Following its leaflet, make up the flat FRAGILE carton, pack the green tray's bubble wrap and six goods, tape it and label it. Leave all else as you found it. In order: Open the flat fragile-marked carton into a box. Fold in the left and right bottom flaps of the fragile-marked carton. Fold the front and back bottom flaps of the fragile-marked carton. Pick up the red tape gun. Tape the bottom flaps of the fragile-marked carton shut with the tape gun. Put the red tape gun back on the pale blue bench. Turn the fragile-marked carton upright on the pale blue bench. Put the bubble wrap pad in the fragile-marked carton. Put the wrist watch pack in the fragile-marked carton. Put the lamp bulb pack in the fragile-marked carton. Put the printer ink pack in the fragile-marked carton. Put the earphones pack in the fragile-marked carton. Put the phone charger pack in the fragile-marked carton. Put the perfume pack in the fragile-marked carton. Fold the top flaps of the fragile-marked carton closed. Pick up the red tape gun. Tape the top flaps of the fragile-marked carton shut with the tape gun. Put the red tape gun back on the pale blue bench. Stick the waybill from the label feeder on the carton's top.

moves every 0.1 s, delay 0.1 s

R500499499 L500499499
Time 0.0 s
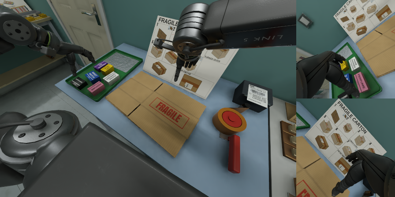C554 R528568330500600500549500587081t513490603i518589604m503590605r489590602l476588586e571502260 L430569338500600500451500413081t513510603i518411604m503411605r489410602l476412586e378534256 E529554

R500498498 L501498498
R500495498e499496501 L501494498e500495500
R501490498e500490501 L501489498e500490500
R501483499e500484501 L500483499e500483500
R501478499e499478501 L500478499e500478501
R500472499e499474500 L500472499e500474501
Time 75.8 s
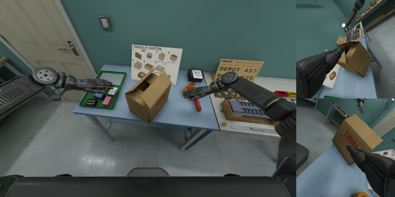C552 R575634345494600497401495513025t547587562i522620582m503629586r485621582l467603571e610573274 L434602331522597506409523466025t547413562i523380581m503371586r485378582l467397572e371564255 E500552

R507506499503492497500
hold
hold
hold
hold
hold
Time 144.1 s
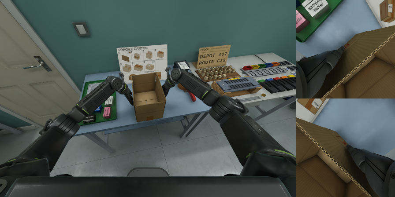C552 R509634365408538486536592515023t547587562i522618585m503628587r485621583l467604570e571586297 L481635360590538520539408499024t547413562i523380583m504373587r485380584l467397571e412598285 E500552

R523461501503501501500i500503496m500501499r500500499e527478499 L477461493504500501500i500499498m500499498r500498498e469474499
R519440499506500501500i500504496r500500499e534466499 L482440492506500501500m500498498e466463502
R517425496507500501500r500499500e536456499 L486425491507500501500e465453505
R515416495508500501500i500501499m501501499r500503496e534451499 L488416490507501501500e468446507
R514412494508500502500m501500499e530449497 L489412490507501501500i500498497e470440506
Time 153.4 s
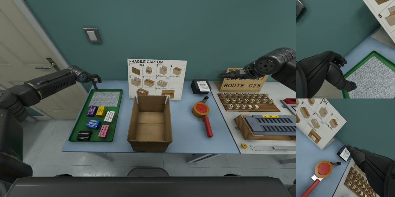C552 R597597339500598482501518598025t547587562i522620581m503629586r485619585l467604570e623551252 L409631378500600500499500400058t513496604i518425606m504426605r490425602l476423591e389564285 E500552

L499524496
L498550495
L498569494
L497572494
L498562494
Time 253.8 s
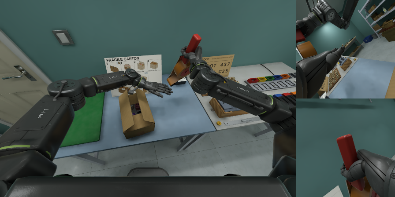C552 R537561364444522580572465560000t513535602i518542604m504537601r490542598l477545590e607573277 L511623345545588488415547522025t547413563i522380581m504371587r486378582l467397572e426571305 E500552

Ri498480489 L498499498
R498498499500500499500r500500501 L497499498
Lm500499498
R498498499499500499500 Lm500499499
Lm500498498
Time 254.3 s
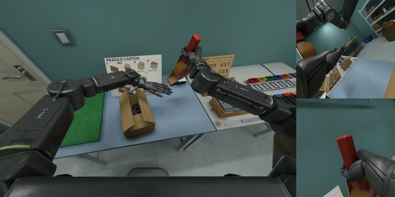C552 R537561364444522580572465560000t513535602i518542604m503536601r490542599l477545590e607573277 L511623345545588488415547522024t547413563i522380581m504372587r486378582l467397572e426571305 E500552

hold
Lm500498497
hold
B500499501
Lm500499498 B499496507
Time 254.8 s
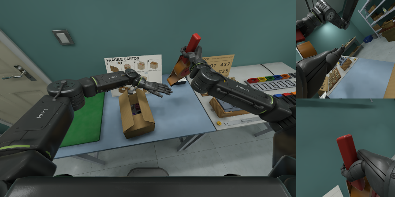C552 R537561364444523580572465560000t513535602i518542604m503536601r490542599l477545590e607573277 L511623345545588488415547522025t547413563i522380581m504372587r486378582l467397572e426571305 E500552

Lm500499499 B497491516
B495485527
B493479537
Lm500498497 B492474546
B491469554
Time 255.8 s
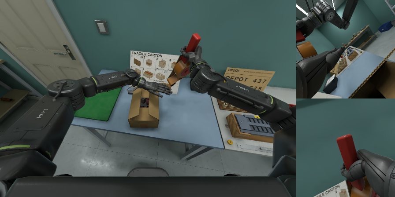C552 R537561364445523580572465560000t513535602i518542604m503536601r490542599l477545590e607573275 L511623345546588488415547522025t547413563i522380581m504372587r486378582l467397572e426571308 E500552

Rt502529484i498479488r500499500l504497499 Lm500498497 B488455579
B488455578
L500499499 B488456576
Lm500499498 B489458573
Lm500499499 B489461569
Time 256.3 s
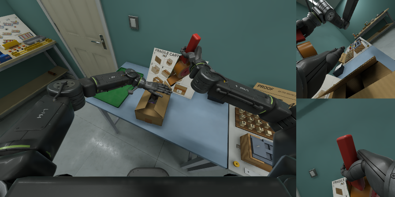C552 R537561364444523580572465560000t513535602i517542604m503536601r490542599l477546590e607573275 L511623345545588488415547522025t547413563i522380581m504372587r486378582l467397572e426571308 E500552

B490464563
B491468555
Lm500498497 B492473547
B493479539
B495484529
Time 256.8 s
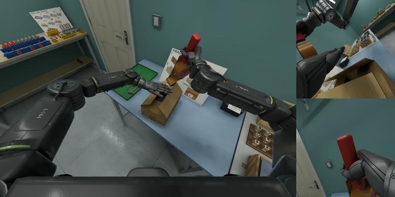C552 R536561364444523580572465560000t513535602i517542604m503536601r490542599l477546590e606573276 L511623345545588488415547522025t547413563i522380581m504371586r486378582l467397572e425571306 E500552

Lm500499498 B497489519
Lm500499499
Rl502497499 Lm500498498
hold
Lm500498497
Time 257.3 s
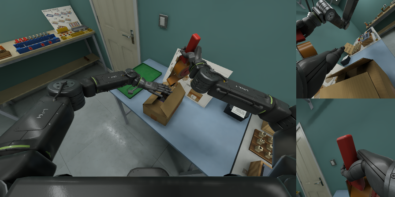C552 R536561364444523580572465560000t513535602i517542604m503536601r490542599l477545590e607573277 L511623345545588488415547522025t547413563i522380581m504371587r486378582l467397572e425571305 E500552

hold
Rl503496498
Lm500499498
Lm500499499
hold
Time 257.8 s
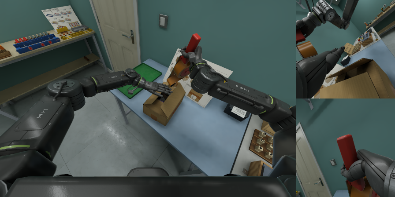C552 R537561364444523580572465560000t513535602i517542604m503536601r490542599l476545590e607573277 L511622345545588488415547522025t547413563i522380581m504372587r486378582l467397572e426571305 E500552

hold
Lm500498497
hold
hold
R507490525495496497500 L500521499m500499498
R515483551489491494500 L501543500m500499499
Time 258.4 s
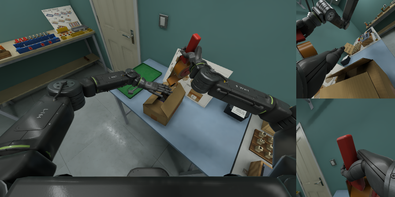C552 R537561364444523580572465560000t513535602i517542604m503536601r490542599l476545590e607573277 L511622345545588488415547522025t547413563i522380581m504372587r486378582l467397572e426571305 E500552

R523484569486487493500e495469517 L501553500m500498498
R528492573487484495500e492467519 L500551500
R531510568489483497500e489474519 L499544499m500498497
R533525561492483499500e486476520 L499539497
R530538548495486500500e484484519 L496534497501498504500t500499500m500501500r499501501
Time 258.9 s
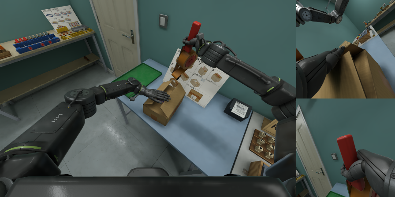C552 R544561388434539564558472577000t513535602i517542604m503536601r490541599l476545590e605563283 L511640345546588487415548522025t547413563i522380581m504370585r486377581l467397572e435582302 E500552

R525546536498490501500e482491520 L494532496502496508500
R517551522499494501500e484508513 L489526497504491516500
R510555510e486524508 L485520497505487520500t500501501
R504558502e486537505 L486512497504489517500m500500499r500502502
R500556499500500499500e486538502 Lt499501501i500501501m499501501
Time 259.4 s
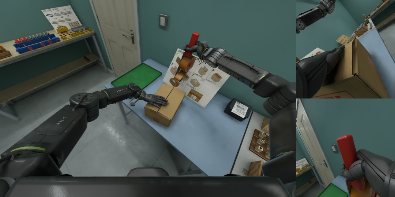C552 R553580402425541552546477586000t513535602i517542604m503536600r490542599l476545590e600562288 L509651345536593493409537517025t547412562i522380581m504371585r485377581l467396571e434584301 E500552

R498541499 L492504499t499500501i500501501m498501501
R498524500t502529483r500498499l503497499 L494504500500498504500t501501501i500501502m498503502l500502502
Lm498503503l500502503
Lt499500501m497504503
Li500503504m497504503l500503503
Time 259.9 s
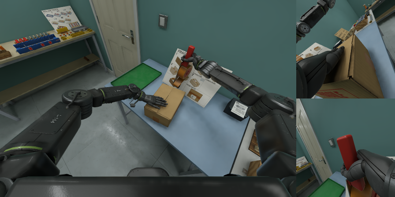C552 R553595403425541551546477586000t513535602i517542604m503536600r490541599l476545590e596573289 L506652345529596497405530512028t546412562i523377578m505368581r485376579l466396570e430581303 E500552

Li500503505m497503502r499504505l500502503
Lt501501501i500504505m497503502l500502502
Li500504506m497503501r499505506
Lm497502501r500506507
R497498499 Lt501501501m497502500l500503503
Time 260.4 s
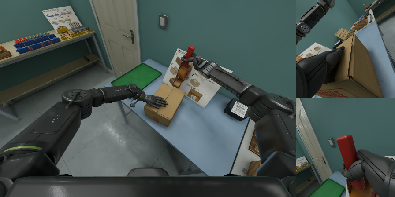C552 R553595403425541552546477586000t513535602i517542604m503536600r490541599l476545590e596573289 L506652345529596497405529512028t546412562i523377578m504367581r485376579l466396570e430581303 E500552

Li499505506m498503501r500507508
Ri498480489r501497499 Lm499503503
Lm500503504r499508509l500503503
Li499506507m501503504r499508509l500503503
Lm501504505l500503504
Ll500504504
R496504496500498499500 Li499506507m501504505r499509509l500503503
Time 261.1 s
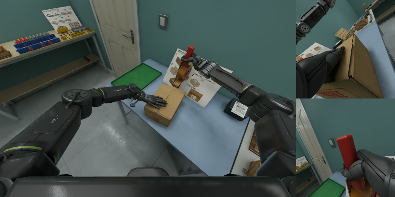C552 R553595403425541552546477586000t513535602i518542604m503536600r490541599l476545590e596573289 L506652345529596497405529512027t546413563i523377579m502369581r485377580l467397571e430581303 E500552

R491514492499495499500 Li498507507m501504506r499509509
R487519488499493499500r500497498 Lt500500499m502504506
R485519485499494499500 Li498507508r499509509
R483513483498497501500 Li498508508m502504506r499509509
R482507482496500503500
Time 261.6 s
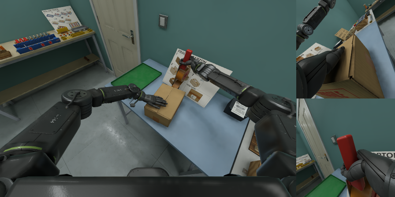C552 R550600400422542547541477588000t513535602i518542604m503536600r490540599l476545590e596574289 L506652345530595497405530512027t546413563i523378580m503370583r485378581l467398572e430581303 E500552

R481502481494504505500 Lt500499500m502505506
R480499481492506506500 Lt499499500i498508508m502506507r499509509
R478497480491508508500i498482490m501499499 Lt500499500
R477496479489509509500 Li498508508m502507508r499509509
R480496482490508508500t505528484i498484492m501497499r501494497l503491497
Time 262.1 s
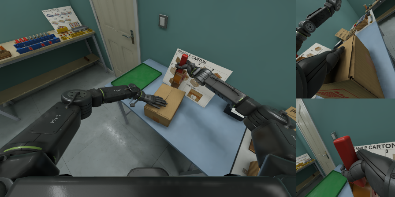C552 R543602393422540547546486588000t511536602i518541603m503537601r490543600l476552592e596583283 L506652345530595497405530512026t546412562i523379581m503370584r485378582l467398572e429581303 E500552

Ri498486492m500495497l503490497 Lt501500500i498508508m503506507
R492498493495503504500i498487493l502489497 Lt500501500i498508508m503507508
Rt504529484r501492496l501489497 L496506499r498509509
Ri498488494 Lt499500500l500501502
Rt505529484m500497499r501491495 Lt499499500i498508508m502508508
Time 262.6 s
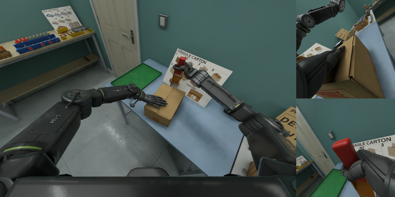C552 R539601389423539551552494585000t512536602i518539603m504537601r490546601l477558592e595589280 L506652345530595497406531512026t548413562i523380581m503370584r486378582l467398573e429581303 E500552

Rl501489498 Lt497498500m503509508r498509508l499500500
R498496497i498486493m500495497r501492496l501490498e503492503 Lt499500500m503508508
R500492496r501493496e506489502 Lt501500500m503508507
R501488495t505529483i498485492m500496498r501492495e508487502 Lt501500500
R501485495i498485492m501497499 Lm503508508
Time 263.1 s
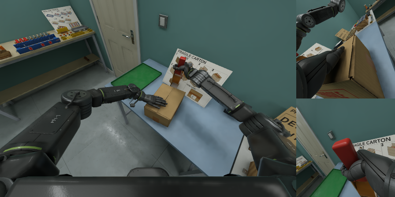C552 R539601389423538551553494585000t511536602i518540604m503537602r490546600l477559592e595589280 L506652345531595497406531512025t546412562i523380581m503370585r485379582l466397572e429581303 E500552

R500483495t506529483r500494497 Lm503506507
R498482496m501496498r500494497 Ll500500499
R497482496 Lm503508508
R496482497i498486493l500490498 Lm503508509r498509509
R496485497m500494496r501494497 Lm503509509
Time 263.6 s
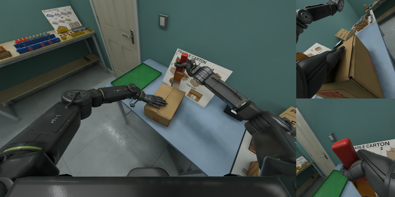C552 R540594388423538551553495585000t512536602i518540604m504538602r490547599l477559591e598585280 L506652345531595497406531512025t547413562i523380581m504370584r485379582l466397571e429581303 E500552

R496489497
Rl500490499 Lm503509509
Rt506529483i498484492m500496499r500494496l501490499 Li497507508l500500501
hold
Rr500494497 Lm503509510
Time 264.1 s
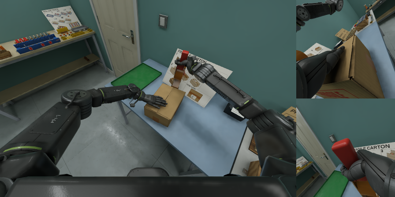C552 R539591387423538550553495585000t512536602i518541605m504538602r490547599l477560591e599584281 L506652345531595497406531512025t547413562i523380581m504370585r485378582l466397571e429581303 E500552

Rt506530483m500496498r501495498 Li498509509
R496499499497503500500t506530482 Li498510510m503510510
R494500499498507499500t507530482i498483491l500490498 Lm503508508
R491501499499511499500t507529483 Li498509509m503508508r498508508l500500499
R489500498500512498500 Lm503509509
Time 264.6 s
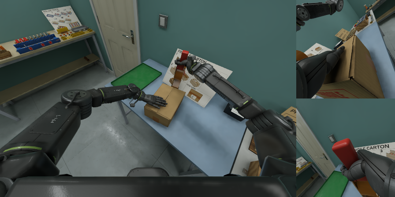C552 R539591387424539552555495583000t511537602i518541605m503538602r490547599l477559591e598585281 L506651345531595497406531512025t547413562i522380582m504371585r485379583l466397572e429581303 E500552

R488499495501511498500m501495497l500490499 Lm503510509
R488497491503507497500 Li498509508
R488497487505504497500m501494496 Lr498508507
R488497484506502496500i498483492m499493496 Li498508507m503510510l500500501
R487498483506501496500i498483491m500496498r500495497l500489498e498510494 Li498506505
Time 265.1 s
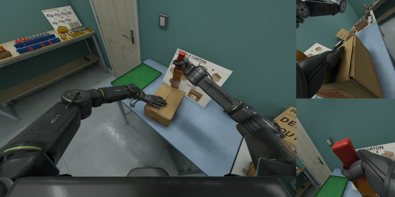C552 R536591386433539563564488576000t513537602i518541605m505537602r491546599l477560591e593591280 L506651345531595497406531512024t547413562i522380582m504371585r485379582l466397571e430581303 E500552

R486499483506501495500e498509493
R486500483506500495500i498481490m499495496r500496498l500490499e498509493 Lr498508508
R486499483506500496500e498509493 Li498507507
R486499482505500497500i498482491e498509493 Ll500499499
R487498483505501497500e498508494 Lm503511511r498508508
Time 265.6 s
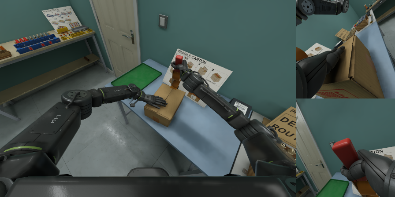C552 R532590380436536567563475574000t513536602i518541605m505536602r491546598l477559591e593596277 L506652345531595497406531512025t547413562i522380581m504370585r485379582l466397572e430581303 E500552

R487498483504501497500 Ll501500500
R487498484503500498500 Ll500500499
R487498483502500498500 Ll500500499
R488499483501500499500 Lm503512511l500501500
R488500484501500499500i498481490 Ll500500501
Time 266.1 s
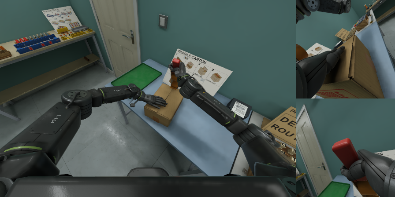C552 R528589374437534570561466571000t513536602i518542605m505536601r491546599l477559592e592599274 L506652346531595497406531512025t547413562i522380581m503371585r485379582l466396571e430581303 E500552

R488501484 Ll500500501
R489502487500500500500l501490498 Lm503512512r499507507
R493502492i498481490l501490498 Li499507507
hold
Rt504530483
